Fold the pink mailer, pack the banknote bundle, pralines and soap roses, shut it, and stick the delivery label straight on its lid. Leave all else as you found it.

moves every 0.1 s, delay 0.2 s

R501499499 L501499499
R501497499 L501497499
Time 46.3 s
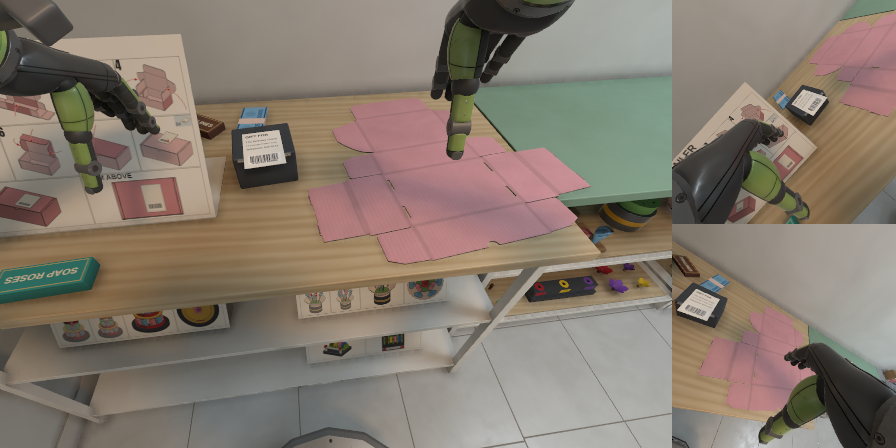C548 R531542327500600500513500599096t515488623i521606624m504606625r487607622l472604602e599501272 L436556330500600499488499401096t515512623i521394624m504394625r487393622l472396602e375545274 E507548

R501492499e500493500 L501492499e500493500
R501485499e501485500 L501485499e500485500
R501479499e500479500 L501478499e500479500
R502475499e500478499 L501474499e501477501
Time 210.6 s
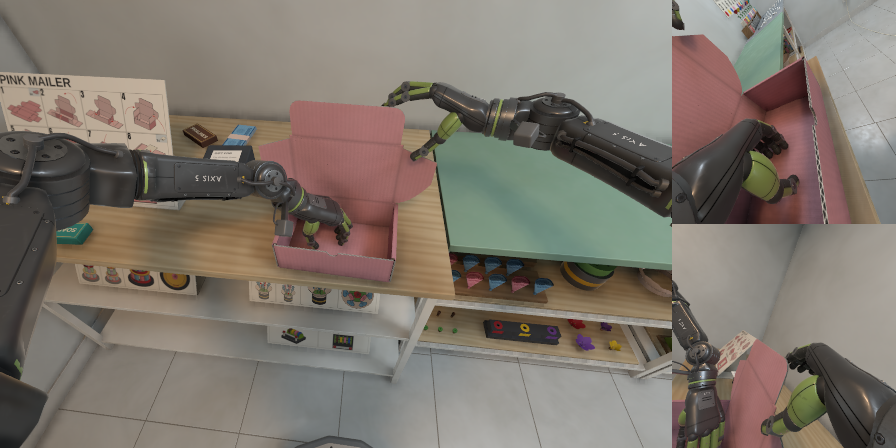C548 R530578377427567516448432552087t515496624i521598626m504598625r487599621l472598606e605556290 L494639360500600501403500476042t516479624i521422625m504422625r487422621l473420609e418555315 E507548

R493500496516500496500t500512501i500494501m500497500 Lt499518501
R498500495518500496500t501519499i500490501m500494500 Lt499519501
R498501495518500495500t500516500i500492501m500495500r500495500l499500500 Lt499520501
R498502494518500495500t499507499i500495500r500493500l499498501 Lt499520501
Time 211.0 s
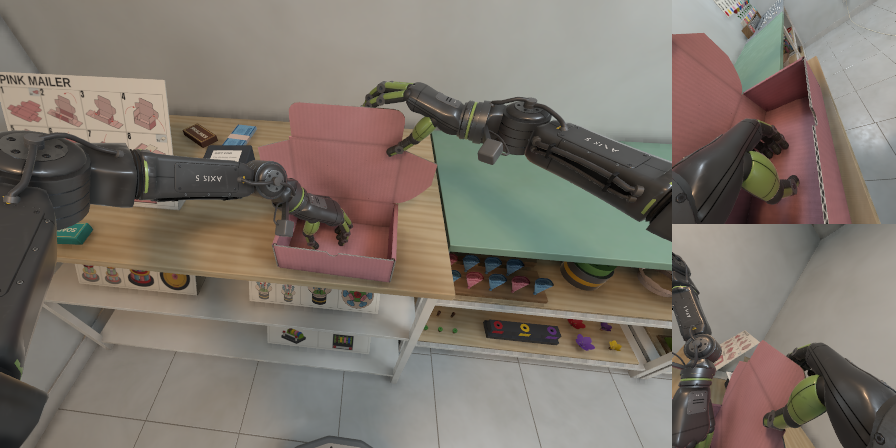C548 R522578377431567529444426538077t515504626i521595626m504596625r487597621l473594607e603559290 L495639360500600501403500476043t516480624i521422625m504422625r487422621l473420609e419555315 E507548

R498504493518500496500t497500499i500496499m500497500r500491500l499495502 Lt499521500
R497505493519500497500t496497499i501497499m500498500 Lt499520500
R497507493519500497500t495495500i501499500m500499500 Lt499520500
R498508493518500496500t495494500m500501500l500501500
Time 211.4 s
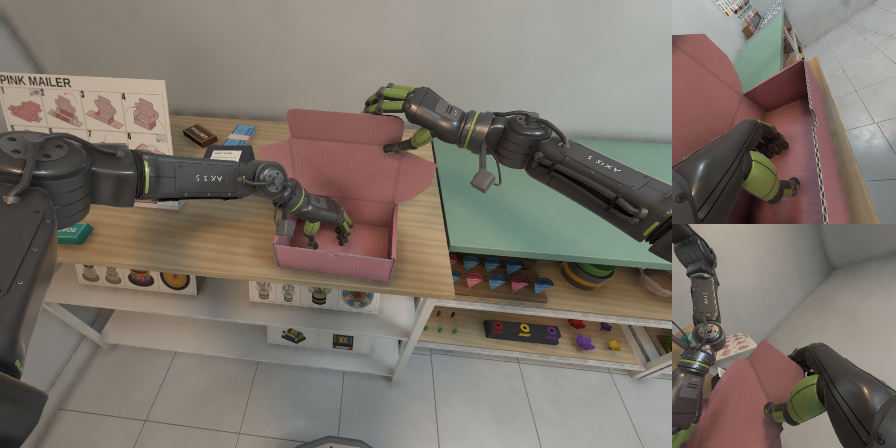C548 R522578375435561546439422517061t520515625i520590626m504590625r487590621l473591609e606566287 L495639360500600501403500476045t515482624i521422625m504422625r487422621l473420609e419555316 E507548

R498510494518500495500t495490500i501501500m500503500r500503500l500504499
R497511494519500495500t495486499i501502500m500505500r500507500l500506498
R497513494519500495500t495486499i501502500r500508500l500506497
R497514494518501495500t495487499i502500501m500503500r500505500
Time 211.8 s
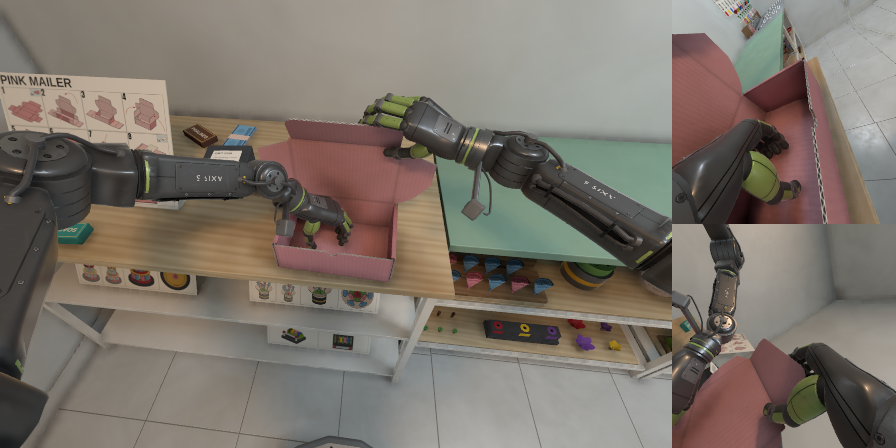C548 R522580372438550561435424497064t520513625i520593625m504590625r487588621l472589609e607574283 L495639360500600501403500476049t515486625i521422625m504422625r487422621l473420609e419555316 E507548

R497516495518501495500t494489499l500502499 Lt500514499
R496519495518501495500t494493499i503495501m500499500r500499500l499501500 Lt500512499
R496521496518502494500t497504500i502496501r500495500l499499501
R496522498517504492500t499520500i501490501m500495500 Lt500509500
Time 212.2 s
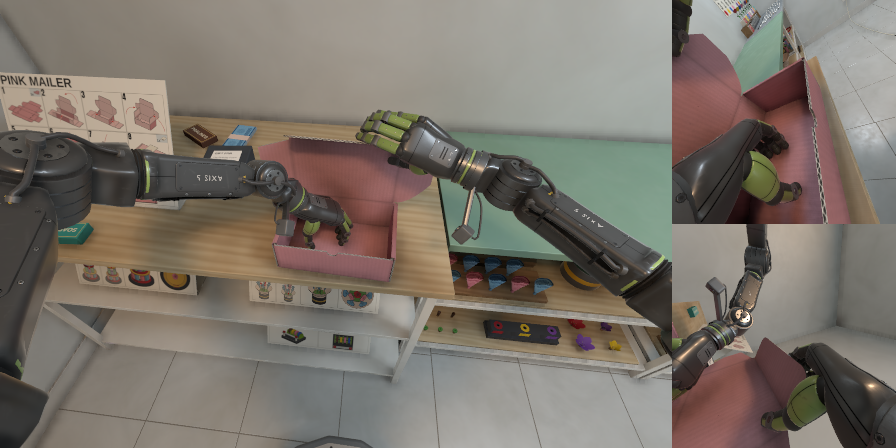C548 R521584370442535573431432478080t518501625i520597625m504594625r487595622l473593608e606585279 L494639360499600500403499476052t515489625i521422625m504422625r487422621l473420609e419555316 E507548

R496523499514506491500t502536496i500482501m500490500 Lt500508500
R496518500509505492500t503545490i500474500m500487499 Lt500506500
R498510501504503495500t500486499i501498499m500499500 Lt500505500
Ri502504498m500505500 Lt500504501
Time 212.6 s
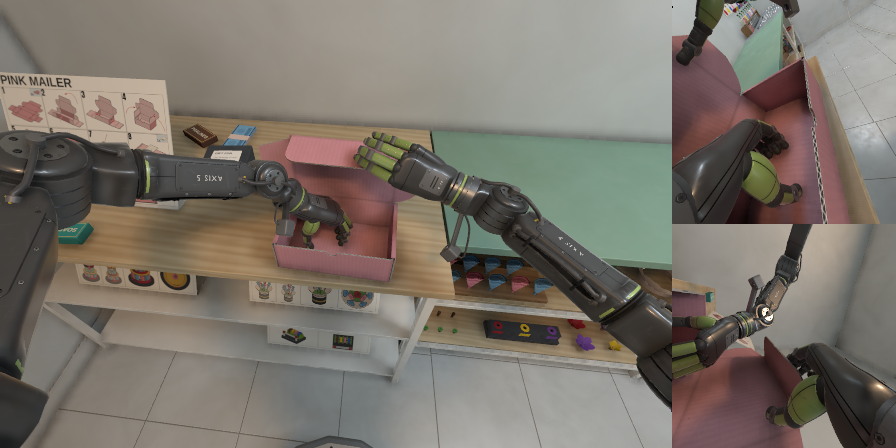C548 R521592369449521583423446467057t515518625i520591626m504589625r487590622l472591608e603594275 L494639360499600500403499476053t515490624i521422625m504422625r487422621l473420609e419555316 E507548

Ri502509498 Lt500503501
Rt499487500i502505499 Lt500502501i499501500
Ri502503500
R498500500500500500500t499497500 L499500500500500500500t500501500
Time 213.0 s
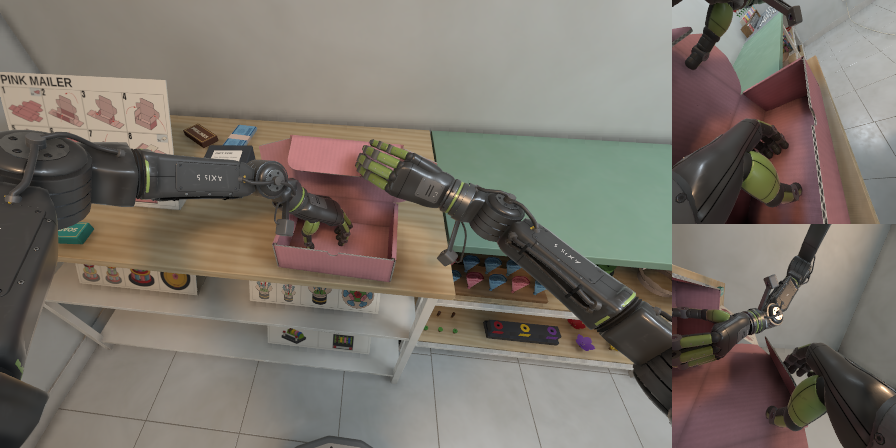C548 R521594369452520586420450467066t515508624i520589625m504589625r487590622l472591608e603595274 L494639360499600500403499476052t515489625i521422625m504422625r487422621l473420609e419555316 E507548

Rt499497500i502499501 Lt500500501
R499500500t499497500 Lt500497500i501500500
Rt500499500i501496501 Lt500495499
Lt500495499
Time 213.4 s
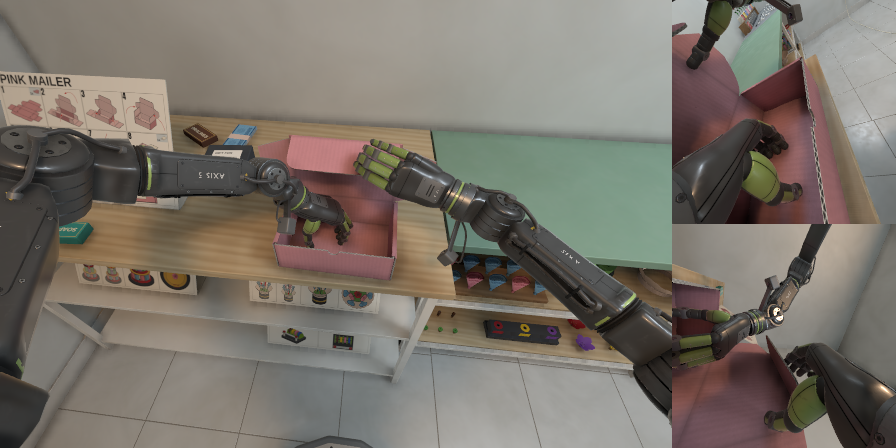C548 R521594369452520586420450467072t515505624i521593625m504589625r487590622l472591608e603595273 L495639360498600500403498476052t515489625i520423625m504422625r487422621l473420609e420554316 E507548

Rt500501500i501496500 Lt500494499
R499502499499500499500i501496500 L498504496500501498500
R499503498i501496500 L496510494t500496500
Ri501495501 L496511494500501498500
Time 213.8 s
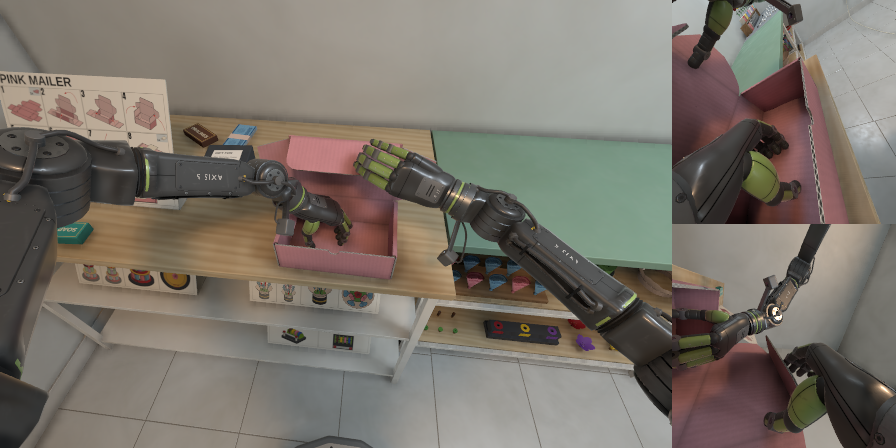C548 R521593369452520586420450467072t515504624i521591625m504589625r487590622l472591608e603595273 L494639360498600500403498476049t515486624i521422625m504422625r487422621l473420609e420555315 E507548

hold
L498512496
Ri500495500 Lt503499500
Lt503499501
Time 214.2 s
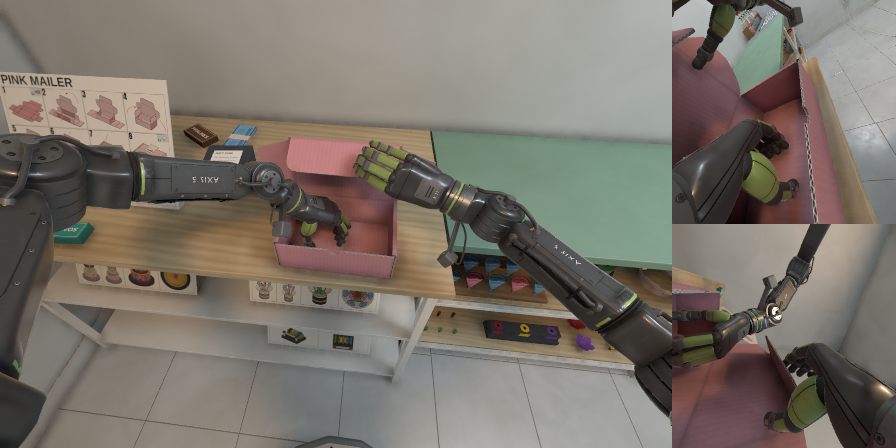C548 R521594368452520585420450467071t515504624i522590625m504589625r487590622l472591608e603595274 L494639360501600501403501477046t513483624i521422625m504422625r487422621l473420609e418556316 E507548

hold
Lt503499501
Lt503499501
Lt503500501
Ri500495501 Lt504500501
hold
R500501501499500500500t500497500i500498501m500503500r500503500l500503499
R502497500495499502500t500494500i501502500m500506500r500505500l500505498
R504491500489497504500i501503500m500505500 Lt504500501
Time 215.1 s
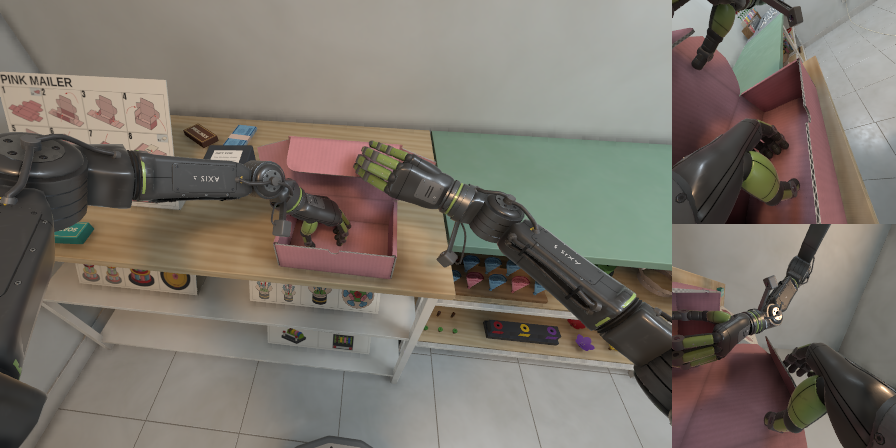C548 R521594369452520585420450467070t515505624i521589626m504589625r487590622l472591608e603595274 L494639360500600501403500477046t514483624i521422625m504422625r487422621l473420609e418556316 E507548

R505487500486496505500i501503500
R505486499486496506500t500497500i500503500m500503500r500503500l500503499
R506486498486496507500t500497500i500503500m500503500r500504500l500503498 Lt504501501
R508486498486496507500m500503500r500503500l500503499
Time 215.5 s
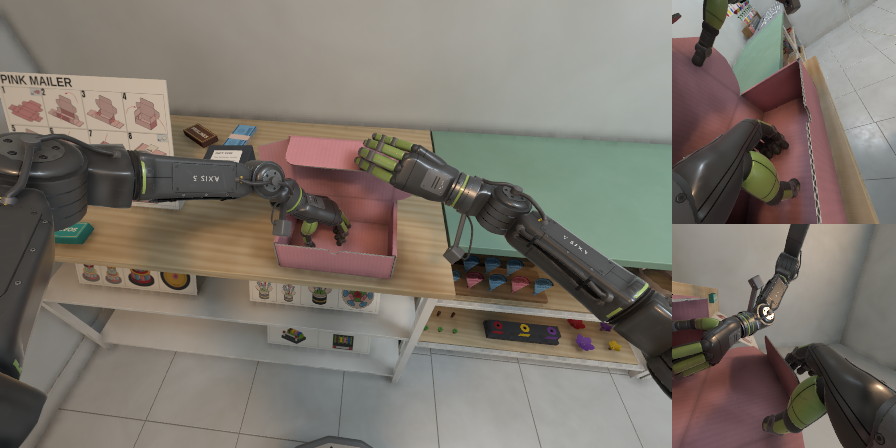C548 R522591368448529580424442471081t515499624i521595625m504595625r487595622l472595607e606590275 L494639360500600501403500477047t515483624i521422625m504422625r487422621l473420609e418556316 E507548

R518489496487497506500i500501500
R529492494489498504500l500500501
R537494492490499504500l500499500
R541495491489499504500
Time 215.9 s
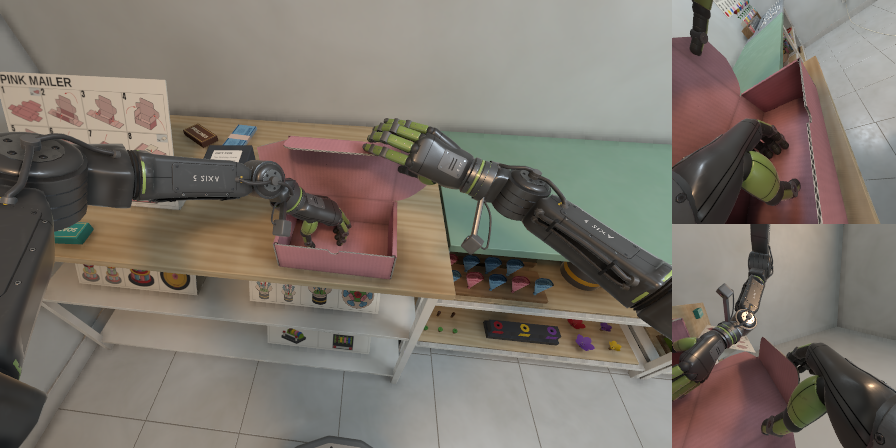C548 R527586367441539571432430481087t515496624i521598625m504598625r487598622l472599605e610584275 L494639360500600501403500477047t515484624i521422625m504422625r487422621l473420609e418555315 E507548

R537497492490499504500l500501499 L498512494t504501501
R529497494493499503500
R517498496496499501500
Lt504500501
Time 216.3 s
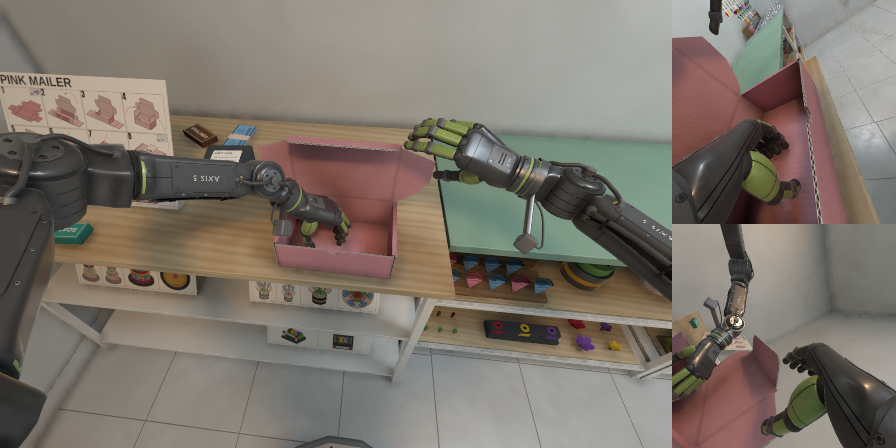C548 R543585363437545563436423492087t515496624i521598625m504598625r487598622l473595607e618578269 L494639360500600501403500477047t515484624i521422625m504422625r487422621l473420609e418556315 E507548

R499499500
R498499501500500500500
hold
hold
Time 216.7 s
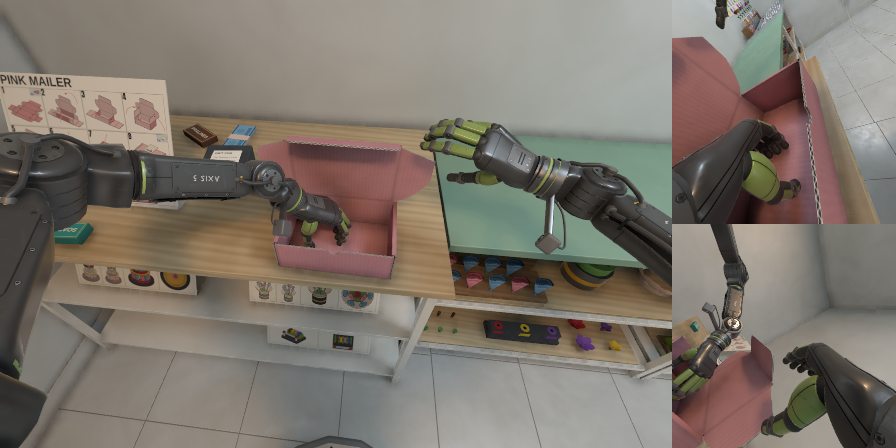C548 R548584362436547561437422494087t515496624i521598625m504598625r487598622l473595607e619577267 L494639360500600501403500477047t515484625i521422625m504422625r487422621l473420609e418555315 E507548

hold
hold
R498499500
hold
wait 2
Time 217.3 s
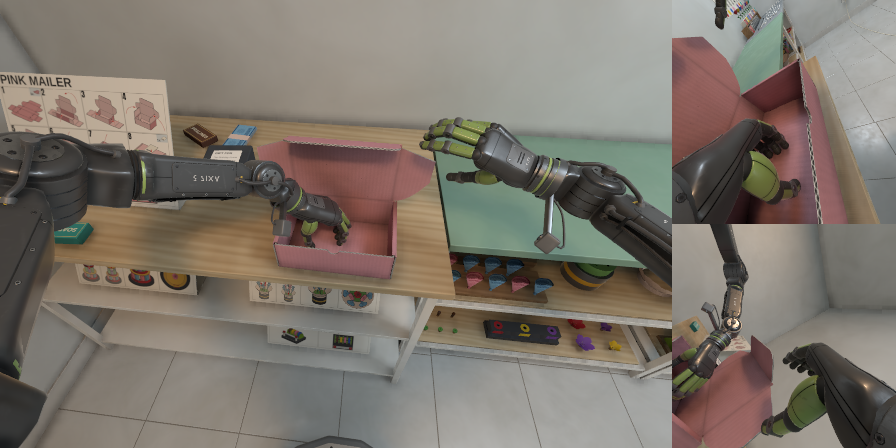C548 R548584362436547561437422494087t515496624i521598625m504598625r487598622l473595607e619577267 L494639360500600501403500477047t515484625i521422625m504422625r487422621l473420609e418555315 E507548

R503503497494504502500t500506500i500495500m500495500r500495500l499498501 L498510494499501501500t505511500i500490500m500490500r500490500l500490500
R506507495488509504500 L498508494499501503500t505518500i500486500m500486500r500486500l500489500
R508509494486510504500i500495500m500495500r500495500 Lt505522499
R508509494486510504500t500504500m500499500r500497500 L498507495499500500500t500512499i500488500m500491500l500495498
R508509494486511505500t501516500i500491501m500495500 Lt497500499i500488500m500493500r500498500
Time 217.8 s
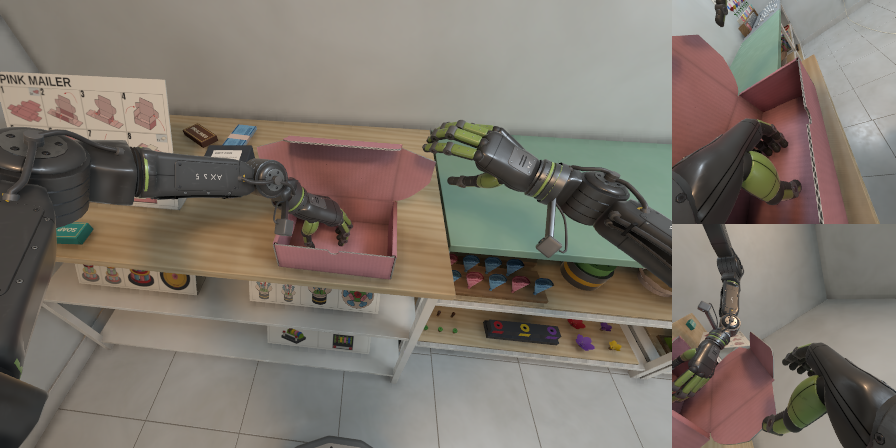C548 R549586361439550561440420505079t515500624i521594625m504594625r487595622l473593608e621577264 L494639360497600500403497477059t518491625i521418625m504416625r487414621l473411609e419554316 E507548

R509510494486511505500t500507500i500497500m500498500 Lt496496500i501487500m500495501
R510510495485510504500t500497500i500500499 L501508497t497496500i501486500m500496501l499497499
R510510495485510504500i500503499 L501509497i501487499
R509509495486510505500i500502500 L500510497m500498501
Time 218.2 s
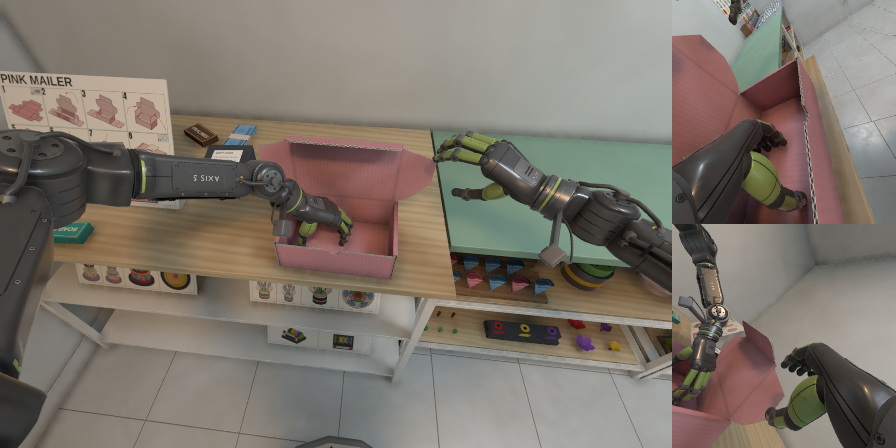C548 R553591359444559558448420531062t516512625i521587626m504590625r487592622l472593608e625575258 L493639359499600500403499477076t517500624i520413625m504406625r487408621l473409609e419555315 E507548

R508509495486510505500 Lt499496501i500499500m500499502
R508509496486510504500 Lt500490501i500506501m500501501
R508509496486510504500 L498510496t500484501i499510502m500503501
R508509495485511504500 Lt500477500i499512501m500504501
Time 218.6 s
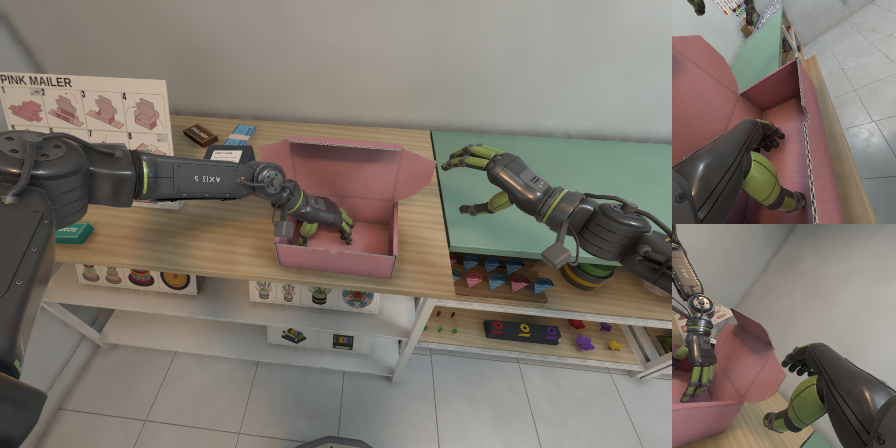C548 R558596357448568553461427555073t515503625i521591625m504591625r487592622l472593608e628570254 L494640360499600501403499476082t516501624i521400625m504409624r487408621l473407608e419555316 E507548

R508509496485511504500 Lt500475500i499511501m500505501
R507509497486510504500 Lt501480500
R505510499486510504500 Lt501490500i500507500m501502500
R502509503485510504500 Lt501497500i500505500
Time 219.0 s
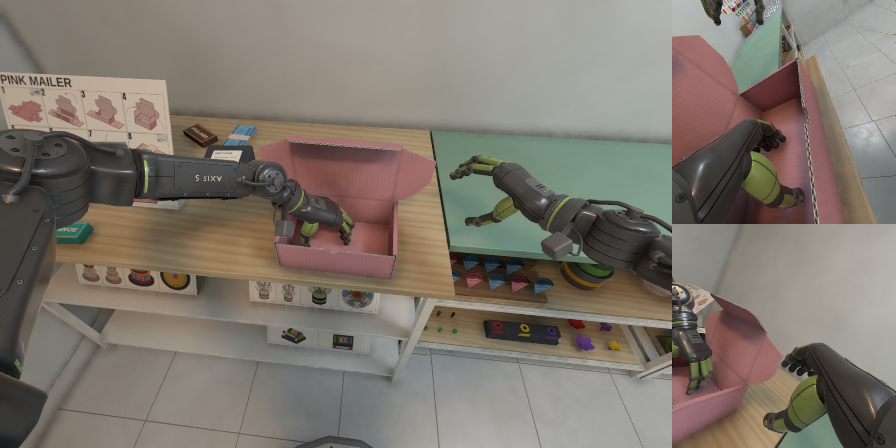C548 R562600355451575545476439576073t515503625i521591625m504591625r487592622l472593608e630563253 L494639360498600500403498476070t515493625i521407626m504410625r487408621l473407608e419555316 E507548

R500509507485510504500 Lt501500500i501504500m500500501
R497508511485510504500 Lt500502500i501503500m500499501
R494508514485509504500 Lt500503500i500502500m500498501
R491508519485509504500 Lt500504500i500501500
